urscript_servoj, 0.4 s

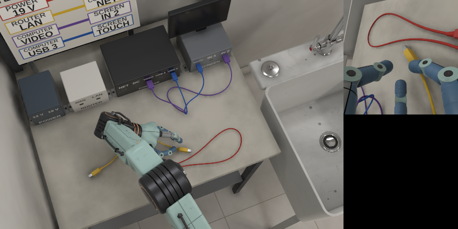R joints -8 42 79 -41 87 -36, 464 -95 48, -38 -70 -60, 28 53 -80, 27, tips 0 -21 147, 19 11 147, -18 11 147. Torso joints 182. Base. Camera 83 145 1454, 31 -18 -93, -48 -88 1
servoj([-0.1381, 0.7339, 1.3860, -0.7240, 1.5268, -0.6352])
rq_move(207)
set_thumb([0.000, -0.021, 0.147])
set_index([0.019, 0.011, 0.147])
set_middle([-0.018, 0.011, 0.147])
set_torso([0.182])
set_base([0.000, 0.000, 0.0000])

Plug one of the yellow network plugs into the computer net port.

servoj([-0.0742, 0.7877, 1.3546, -0.6264, 1.5534, -0.5515])
set_middle([-0.019, 0.011, 0.147])
